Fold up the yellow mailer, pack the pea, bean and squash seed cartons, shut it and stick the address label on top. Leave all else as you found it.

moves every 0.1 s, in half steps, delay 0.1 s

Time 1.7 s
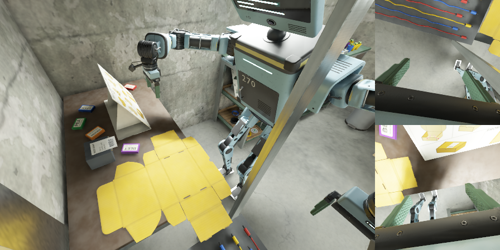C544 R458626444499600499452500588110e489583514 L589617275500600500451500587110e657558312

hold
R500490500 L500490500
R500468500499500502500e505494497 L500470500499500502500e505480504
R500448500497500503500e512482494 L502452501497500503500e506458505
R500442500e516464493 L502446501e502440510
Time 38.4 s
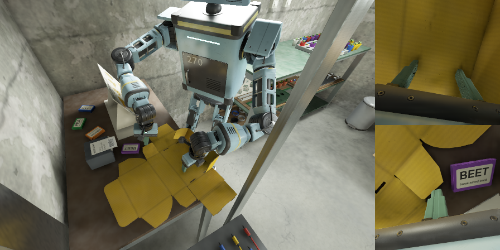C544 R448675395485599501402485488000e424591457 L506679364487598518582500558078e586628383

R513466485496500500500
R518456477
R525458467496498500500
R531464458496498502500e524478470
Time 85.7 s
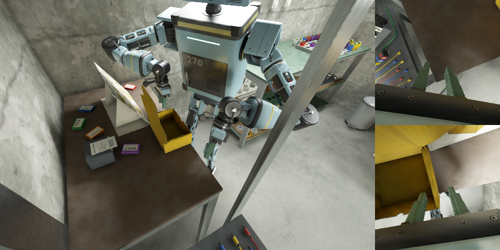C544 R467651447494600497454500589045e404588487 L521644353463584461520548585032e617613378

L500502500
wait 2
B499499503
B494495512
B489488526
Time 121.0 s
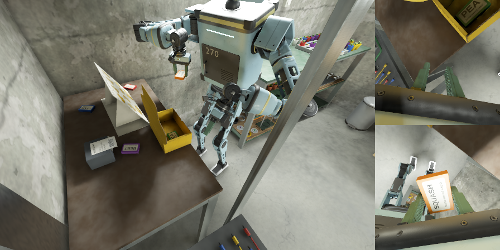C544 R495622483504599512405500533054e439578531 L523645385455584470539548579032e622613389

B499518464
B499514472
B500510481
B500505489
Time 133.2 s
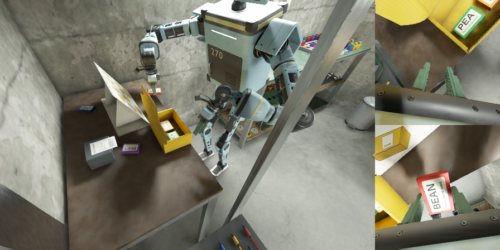C544 R453651480502600500481500598054e451590557 L513645386452584476549548573032e612613375

R551502389499482501500e510504384
R548504386499482501500e520506383
R545504386499484501500e530506384
R545502386499484501500e538504384
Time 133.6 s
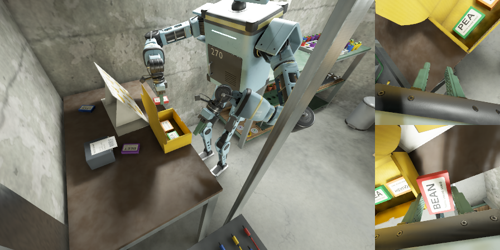C544 R465652456501600500468500595054e453591532 L513645386452584476549548573032e612613375

R545502386499484501500e547500387
R542504394499484501500
R525500434499490501500
R507500479
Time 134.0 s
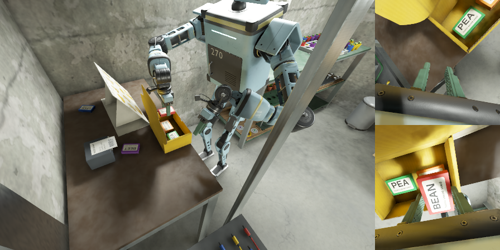C544 R475653432501600500457500590054e463592508 L513645386452584476549548573032e612613376

hold
hold
hold
hold
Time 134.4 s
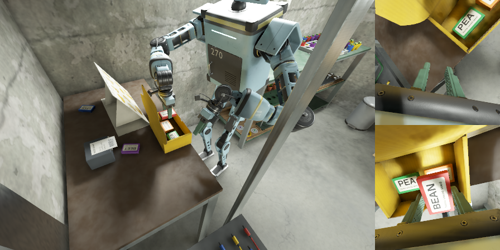C544 R475653429500600500455500590054e464592505 L513645386452584476549548573032e612613376

R499534499500498500500
R497570497
R497584497
R496572496
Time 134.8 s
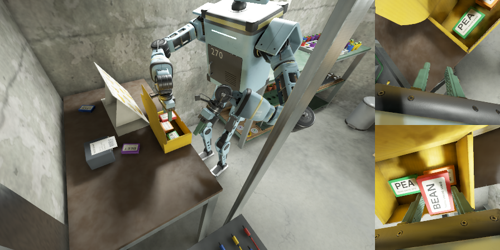C544 R475660429500600500455500589054e466596505 L513645386452584476549548573032e612613376

R496556499
R496538499e510512493
R499518499
hold
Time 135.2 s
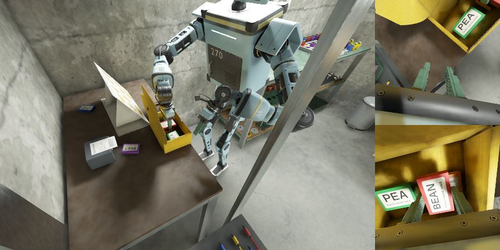C544 R474673428500600500455500589054e469601503 L513645386452584476549548573032e612613375

R500502500
hold
hold
R499500501500500500513
hold
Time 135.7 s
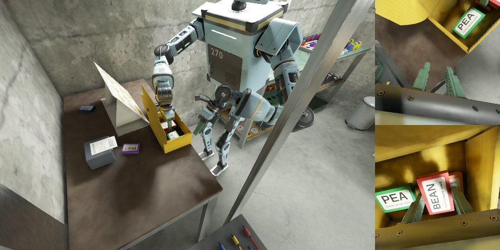C544 R474674428500600500455500589054e470601503 L513645386452584476549548573032e612613376

hold
hold
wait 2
R504468501
R507434504
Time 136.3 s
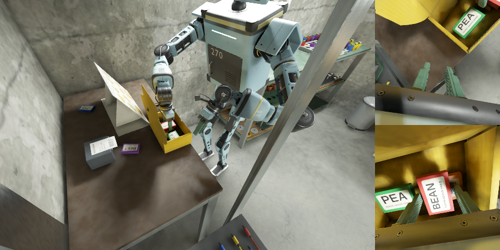C544 R474674428500600500455500589067e469601503 L513645386452584476549548573032e612613376

R507408507499502499500
R507402518500506492497e467456524
R502412545497514477500e456468555
R496432574496522462489
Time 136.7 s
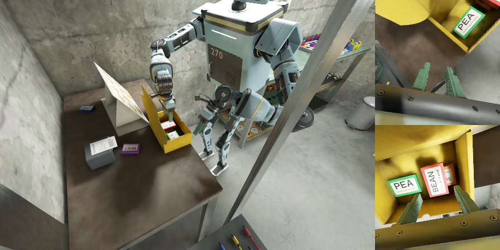C544 R476656430502600499456502590065e464594507 L513645386452584476549548573032e612613375

R488442585495528452500
R484446580492532449490
R479448568492534449500
R474450553491536448497
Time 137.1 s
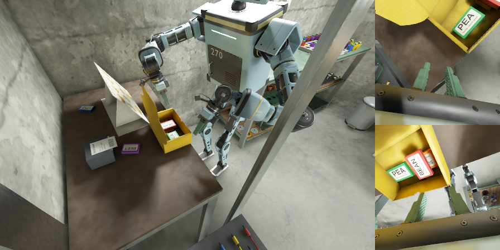C544 R474642447532594491478517596043e454594529 L513645386452584477549548573032e612613375

R467450541489538449500
R463452536488540450500 L497498497503504500500
R461452529489540452500 L486486480516520496500
R460454522489540452500 L475470463527536493500
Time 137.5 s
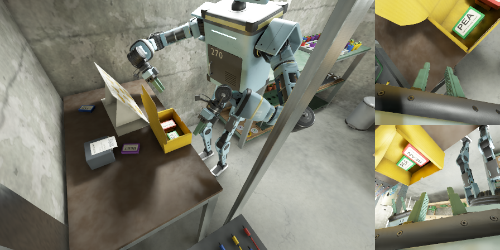C544 R467631457559575470514528595040e453598548 L513645386452585478550547573032e612613375

R459456504486540452500 L469460454534544492500
R458464488486540452500e511518531 L468460456535546493504
R461472471488538456500 L465460459537544495500
R462478461488536459500 L464462463534540495507
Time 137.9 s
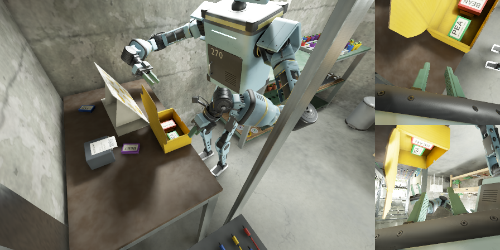C544 R458621459569547444551524583040e455602558 L507637377455589512573528563032e607606371

R465484453489534460500 L455468471531532495500
R465484453490530465500 L445476478527522496500
R467486454490528467500 L439482484526514495500
R469488457490528470500 L441488488520508495500
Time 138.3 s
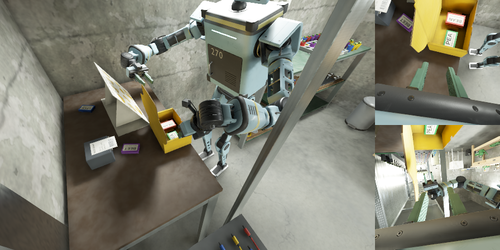C544 R450617449562522425575512565040e457608556 L497630370465583543587512548039e587602372

R474490462492526472500 L443492494516504496500
R474490464493524473500 L445494495514500494500
R478492471493518479500 L456496498511498494500
R487496487496510490500 L479498498
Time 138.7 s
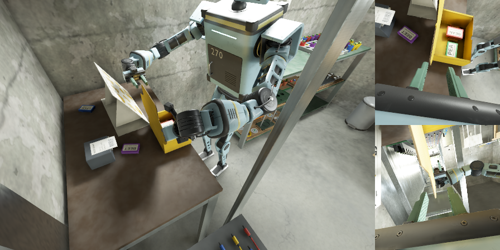C544 R444614441549504413587497549040e460613553 L484628369471577556589502545039e566594378

L497502497
hold
R501500499500500500500
R506500492499500501500 L496508504500500500500
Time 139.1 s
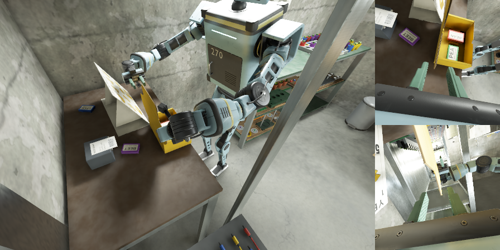C544 R442614439545500411589494545040e461615552 L481627368471577557589500545039e561591380

R521500479499500504500 L493520513
R530500471497500506500 L491530523
R529500466497500506500e500502483 L490532524
R526498466 L490532524
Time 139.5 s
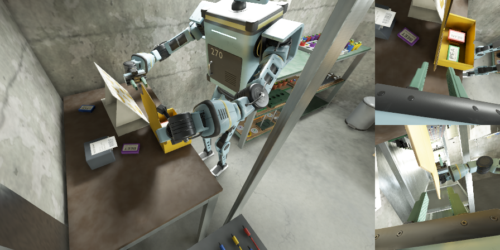C544 R446614435545500411589497545040e462616550 L480631371471577557589500545039e562594380

R520498469499500501500 L490532524
R513502476 L493526518501500499500
R506500486 L497514508
hold
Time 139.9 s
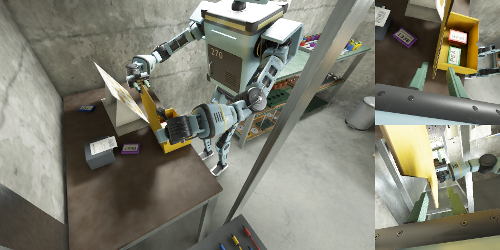C544 R450614429545500411589499545040e462616546 L478638376472577558589499545039e561598382

hold
R500502503500500500496 L500500500500500500497
hold
R500500500
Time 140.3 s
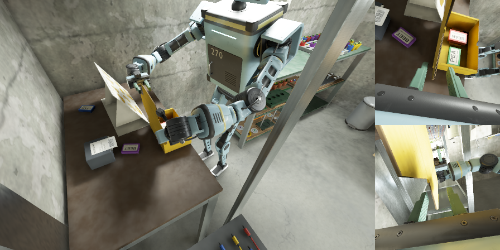C544 R450614428545500411589499545036e462616546 L478638376472576558589499545036e561598382

hold
R500500500500500500482 L500500500500500500482
R500500500
hold
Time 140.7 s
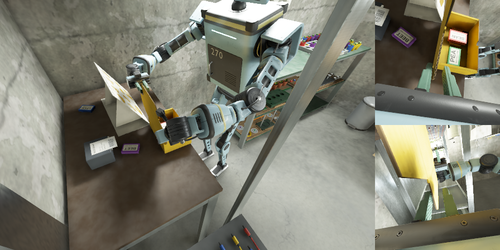C544 R450614428545500411589499545018e462616546 L478638376472576558589499545018e561598382

hold
R500500500500500500482 L500500500500500500482
hold
hold
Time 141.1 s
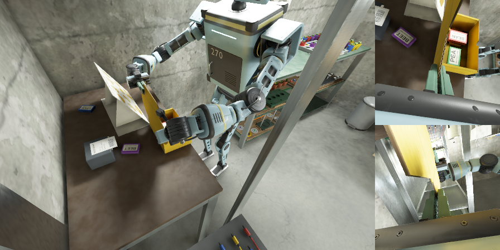C544 R450614428545500411589499545003e462616546 L478638376472576558589499545003e561598382

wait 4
L500498500500500500500
hold
hold
R506500503490500521500
R513502507477500545500
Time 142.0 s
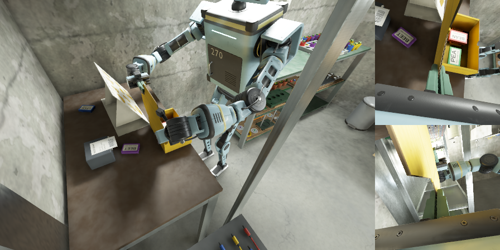C544 R451614428545500411589501545002e462616546 L478638376471576558589499545002e561598382

R520506512467500566500 L500498500
R522510512458498583500e517526512 L500498500
R522516512454498590500e520528509
R520522512452500591500e525530506
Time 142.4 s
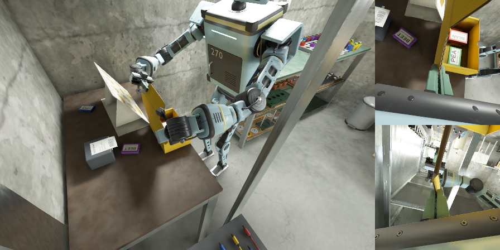C544 R455615431545500411574557537002e465621548 L478638376471577557589500545002e561599382

R517526509452500591500
R511528506454500593500
R506530503454500593500
R501530501452500591500
